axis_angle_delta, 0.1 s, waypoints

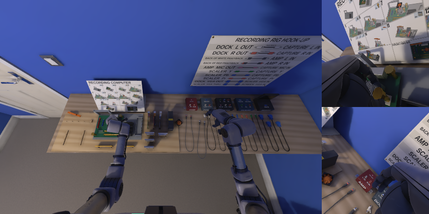R 432 -331 246, 0 0 -100, 96 26 0, 62, tips 15 8 124, 24 85 125, 5 85 125, -11 40 66, -27 38 59. L 464 348 84, -1 0 -100, -73 -69 1, 9, tips 15 -30 124, 22 -63 125, 5 -43 71, -11 -40 63, -27 -37 57. Base. Head 0 66. Camera 220 0 926, 41 0 -91, 0 -100 0

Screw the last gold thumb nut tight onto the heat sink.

right position: 0.0 0.0 0.0; gripper: 6.3; thumb: 0.0 -0.1 0.0; index: 0.0 0.0 0.0; middle: 0.0 0.0 0.0; ring: 0.0 0.0 0.0; little: -0.1 0.0 -0.1
left position: 0.0 0.1 0.0; rotation: -0.01 -0.01 -1.00 39.9; gripper: 0.0; thumb: 0.1 -1.3 -0.4; index: -0.1 1.4 -0.5; middle: 0.0 0.0 -0.3; ring: 0.0 0.0 -0.3; little: 0.0 0.0 -0.3
base: 0.0 0.0 0.0
head: 0.2 -0.1
